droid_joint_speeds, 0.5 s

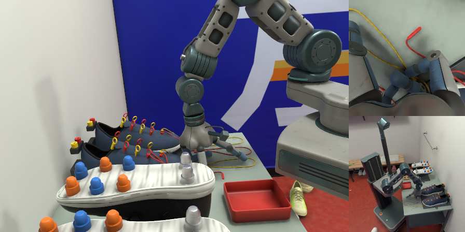R joints 27 -83 42 115 -1 30 7, 379 189 -13, -8 -9 -99, 64 76 -12, 83, tips 0 -126 136, 8 0 126, 0 -24 98, -8 0 127. Torso joints 572. Base. Camera -122 708 433, 72 -60 -34, -66 -75 -7

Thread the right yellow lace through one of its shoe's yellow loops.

[0.00, 0.00, -0.02, 0.00, 0.00, 0.01, 0.00, 0.48, 0.000, 0.000, 0.000, -0.006, 0.000, 0.002, 0.000, 0.000, 0.000, 0.008, 0.000, -0.001, -0.001, 0.000, 0.000, 0.000]
